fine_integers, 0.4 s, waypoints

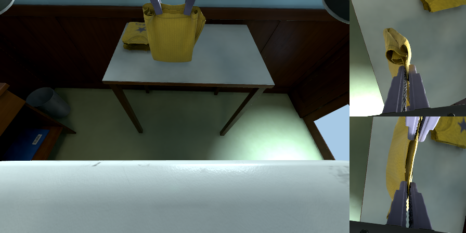R 686 -46 1051, 34 17 -92, 94 -3 34, 5. L 690 56 1051, 34 -19 -92, 94 -3 35, 6. Base. Head 0 60. Camera 136 0 1256, 50 0 -87, 0 -100 0
68605,-4591,105086,20913,21012,5578,507,69012,5583,105147,20067,18886,1622,607,0,0,0,-19,10496

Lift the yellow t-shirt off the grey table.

77371,-4559,97399,17878,18575,8822,0,77716,5682,97454,18000,16264,5187,626,8,-1,0,-25,10492
